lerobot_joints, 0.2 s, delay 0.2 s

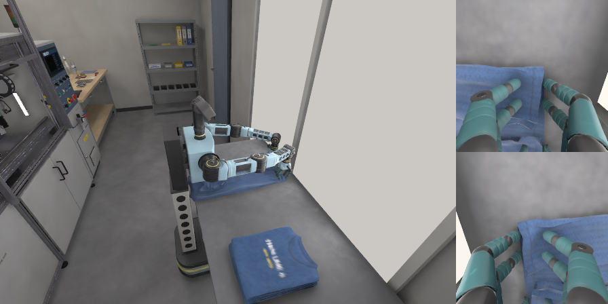R joints 85 -1 -99 29 97 -84 -150, 606 -75 837, -5 -1 -100, -100 0 5, 33, tips 19 -24 131, 19 25 131, -19 24 131, -19 -24 131. L joints 80 7 -83 42 -99 89 35, 596 88 837, -5 0 -100, 100 0 -5, 32, tips 19 24 131, 19 -25 131, -19 -24 131, -19 24 131. Torso joints 639. Base. Camera -75 -1068 1810, 23 80 -56, 96 -27 1
{"right_j1.pos": 85.3, "right_j2.pos": -1.2, "right_j3.pos": -98.8, "right_j4.pos": 29.4, "right_j5.pos": 96.5, "right_j6.pos": -84.3, "right_j7.pos": -149.6, "right_grip.pos": 29, "right_thumb_x.pos": 19.0, "right_thumb_y.pos": -24.3, "right_thumb_z.pos": 130.7, "right_index_x.pos": 18.6, "right_index_y.pos": 24.5, "right_index_z.pos": 131.1, "right_middle_x.pos": -18.6, "right_middle_y.pos": 24.3, "right_middle_z.pos": 131.0, "right_ring_x.pos": -18.6, "right_ring_y.pos": -24.0, "right_ring_z.pos": 131.0, "left_j1.pos": 79.9, "left_j2.pos": 6.8, "left_j3.pos": -82.9, "left_j4.pos": 42.4, "left_j5.pos": -99.4, "left_j6.pos": 88.8, "left_j7.pos": 35.4, "left_grip.pos": 29, "left_thumb_x.pos": 19.0, "left_thumb_y.pos": 23.9, "left_thumb_z.pos": 131.0, "left_index_x.pos": 18.6, "left_index_y.pos": -24.7, "left_index_z.pos": 131.1, "left_middle_x.pos": -18.6, "left_middle_y.pos": -24.5, "left_middle_z.pos": 130.9, "left_ring_x.pos": -18.6, "left_ring_y.pos": 23.7, "left_ring_z.pos": 131.2, "t1.pos": 639.0, "forward.pos": 0.0, "left.pos": 0.0, "turn_left.pos": 0.0}

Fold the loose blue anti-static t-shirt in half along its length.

{"right_j1.pos": 85.6, "right_j2.pos": 2.0, "right_j3.pos": -98.9, "right_j4.pos": 36.0, "right_j5.pos": 96.1, "right_j6.pos": -83.7, "right_j7.pos": -146.3, "right_grip.pos": 17, "right_thumb_x.pos": 19.0, "right_thumb_y.pos": -17.8, "right_thumb_z.pos": 130.7, "right_index_x.pos": 18.6, "right_index_y.pos": 16.8, "right_index_z.pos": 131.0, "right_middle_x.pos": -18.6, "right_middle_y.pos": 16.6, "right_middle_z.pos": 130.9, "right_ring_x.pos": -18.6, "right_ring_y.pos": -16.2, "right_ring_z.pos": 131.0, "left_j1.pos": 79.5, "left_j2.pos": 8.6, "left_j3.pos": -83.0, "left_j4.pos": 46.1, "left_j5.pos": -99.5, "left_j6.pos": 88.8, "left_j7.pos": 37.3, "left_grip.pos": 16, "left_thumb_x.pos": 19.0, "left_thumb_y.pos": 15.8, "left_thumb_z.pos": 131.0, "left_index_x.pos": 18.6, "left_index_y.pos": -17.6, "left_index_z.pos": 131.2, "left_middle_x.pos": -18.6, "left_middle_y.pos": -17.3, "left_middle_z.pos": 130.9, "left_ring_x.pos": -18.6, "left_ring_y.pos": 16.0, "left_ring_z.pos": 131.2, "t1.pos": 638.8, "forward.pos": 0.1, "left.pos": 0.0, "turn_left.pos": 0.0}
